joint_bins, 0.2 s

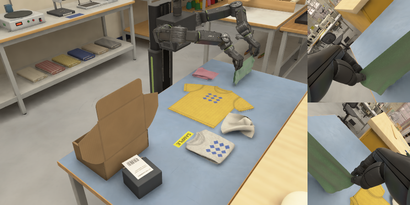R joints 112 34 -115 103 63 -58 76, 595 -104 127, 9 0 -100, 99 7 9, 0, tips 13 30 104, 19 38 104, 3 39 104, -11 38 103, -23 40 92. L joints 109 39 -110 103 62 -60 71, 596 129 128, 9 0 -100, -99 7 -9, 0, tips 12 -31 105, 15 -41 105, 4 -42 105, -11 -38 103, -24 -40 91. Torso joints 612. Base. Camera 1201 -1581 882, -56 63 -55, 76 65 -4

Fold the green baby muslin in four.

133 133 130 140 128 122 132 0 128 128 128 128 128 128 128 128 128 128 128 128 128 128 128 133 134 130 142 128 122 131 0 128 128 128 128 128 128 128 128 128 128 128 128 128 128 128 128 128 128 128
